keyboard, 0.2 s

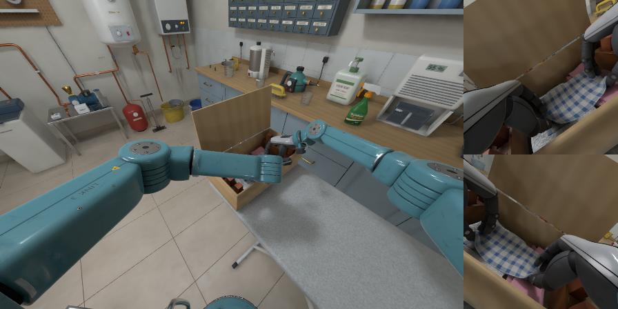R 173 472 483, -22 97 -6, -63 -10 77, 17, tips 15 31 125, 21 63 126, 4 63 125. L 59 472 389, 10 97 20, 63 9 -77, 14, tips 15 -32 124, 21 -61 125, 4 -61 125. Base. Head 6 43. Camera 1396, 0 68 73, 100 0 0

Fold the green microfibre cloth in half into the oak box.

R> d2 r5 s2 k1 l1 z3 thumb 0 -1 0 index 0 1 0 middle 0 1 0 L> d1 r5 s2 k1 l1 z6 thumb 0 2 0 index 0 -2 0 middle 0 -1 0
